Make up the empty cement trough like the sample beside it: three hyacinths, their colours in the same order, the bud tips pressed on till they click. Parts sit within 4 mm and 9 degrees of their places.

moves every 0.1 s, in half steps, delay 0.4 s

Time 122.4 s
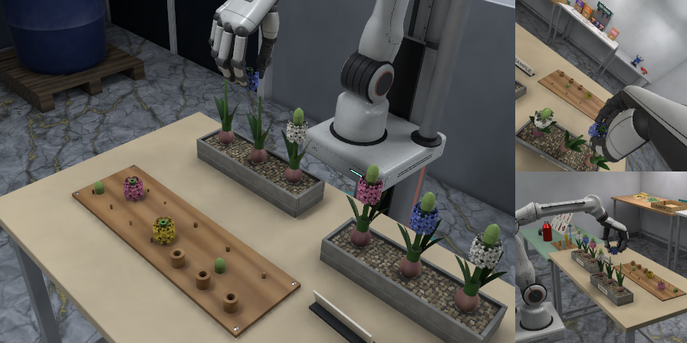C536 R498624509500600500430500429030t522541676i530592677m506592677r482587673l461590655e595575602

R507518498
R500520500
R499522501
R501530501
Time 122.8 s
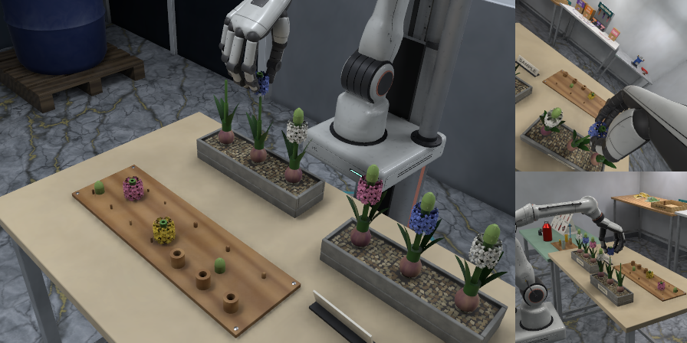C536 R504627507500600500430500429030t522541676i530592677m506592677r482587673l461590655e597576606

R501540501
R501544501
R499542501
R499534501
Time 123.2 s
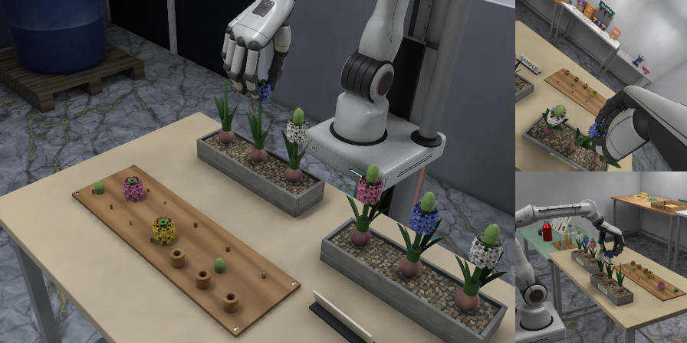C536 R504632507500600500430500429030t522541676i530592677m506592677r482587673l461590655e597576606

R499524501
R501514501
R501510501
hold
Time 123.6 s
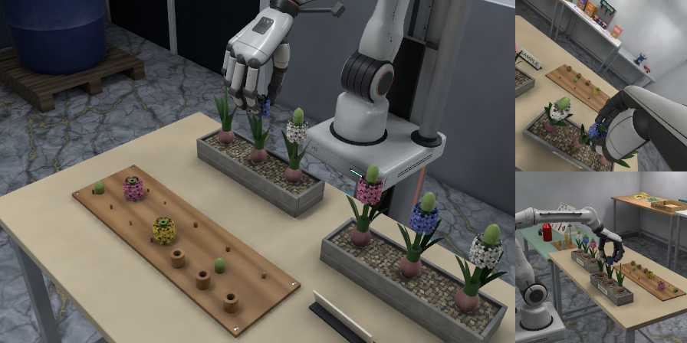C536 R504641507500600500430500429030t522541676i530592677m506592677r482587673l461590655e598576607

hold
Rt500507499i500497500m500498500
R499500501t500502500i500499500m500499500
Rt500499500i500501500m500501500r500501500
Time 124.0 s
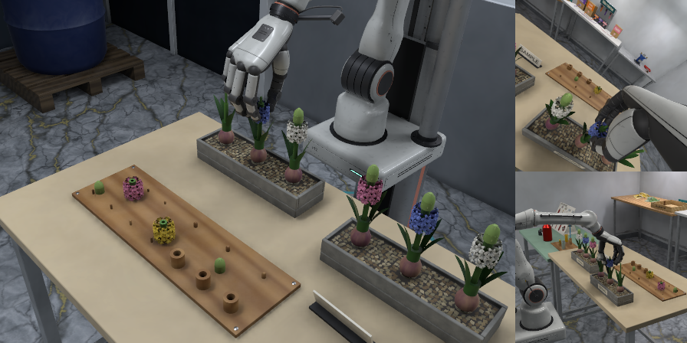C536 R505644507500600500430500429029t522541676i530592677m506592677r482587673l461590655e598576607

R500500500t500498500r500502500l500502500
Rt500498500i500502500m500502500r500503500l500503500
Rt500498500i500502500m500503500r500503500l500504500
Rt500494500i500506500m500506500r500507500l500507500
Rt500493500i500507500m500507500r500513500l500513500
